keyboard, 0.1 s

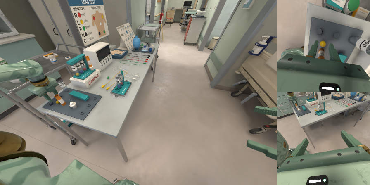R 318 236 113, -61 45 66, 66 -17 73, 110. L -537 433 395, -13 99 3, 29 1 96, 36. Base. Camera 492, 0 70 71, 100 0 0

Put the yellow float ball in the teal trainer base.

L> d1 f9
